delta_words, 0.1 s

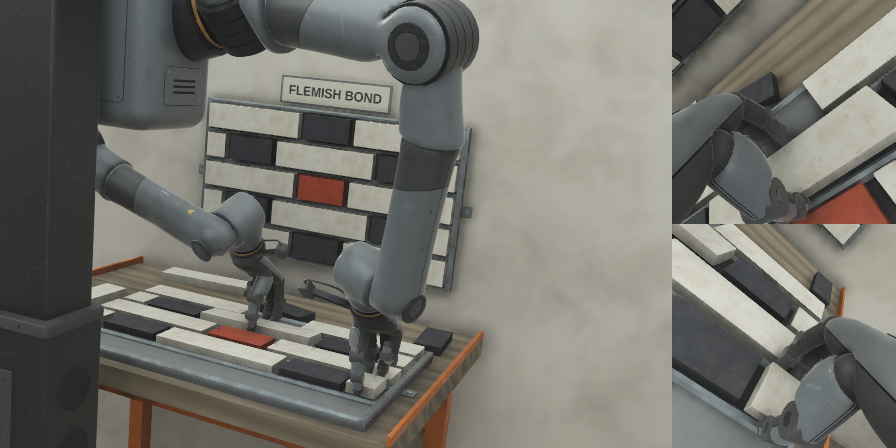R 93 460 1137, 0 100 0, 40 0 92, 50, tips 17 13 124, 27 80 125, 6 79 125, -14 43 56. L -94 461 1370, -5 99 -9, -40 -10 -91, 50, tips 17 -13 124, 27 -80 125, 6 -80 125, -14 -43 56. Base. Camera 489, 2 19 98, 100 -10 0

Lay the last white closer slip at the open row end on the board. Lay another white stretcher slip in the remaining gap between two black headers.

R up 6 tipaway 0 open 2t500499500i500502500m500502500r500500500 L up 6 open 2t500500500i500498500m500498500r500501500 B500500500
